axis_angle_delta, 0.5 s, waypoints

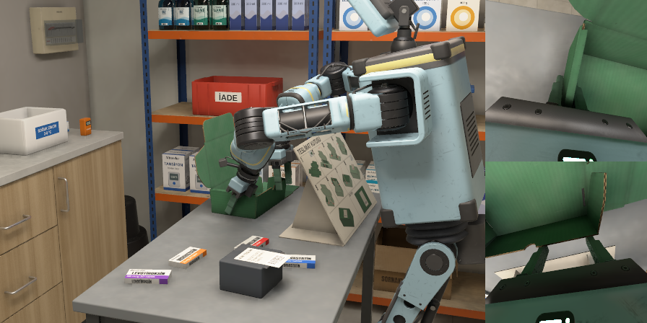R 426 -78 72, -11 0 -99, -1 -100 0, 72. L 536 95 21, 44 -1 -90, -1 -100 1, 14. Base. Camera -324 1773 641, 43 -87 -24, -90 -44 -1

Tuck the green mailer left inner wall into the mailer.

right position: 0.2 0.0 0.0
left position: 0.2 0.2 -1.5; rotation: 0.33 -0.94 0.11 2.0; gripper: 1.4
